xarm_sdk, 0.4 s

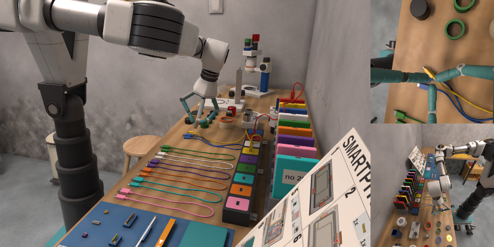R 405 160 24, -27 10 -96, 89 -35 -29, 12, tips 0 -12 167, 11 6 167, -10 6 168. Base. Camera 611 -766 409, -23 90 -36, 97 25 -1
arm.set_servo_cartesian([405.1, 159.5, 24.1, -163.4, 0.3, 68.7])
arm.set_gripper_position(56)
arm.move_thumb(0.0, -12.1, 167.3)
arm.move_index(10.7, 6.1, 167.4)
arm.move_middle(-10.4, 6.1, 167.6)
base.move(0.0, 0.0, 0.0)

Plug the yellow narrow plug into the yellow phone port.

arm.set_servo_cartesian([424.4, 137.6, 13.8, -180.2, 1.2, 62.0])
arm.set_gripper_position(58)
arm.move_thumb(0.0, -12.6, 168.0)
arm.move_index(11.0, 6.6, 167.5)
arm.move_middle(-10.9, 6.6, 167.8)
base.move(0.0, 0.1, 0.0)
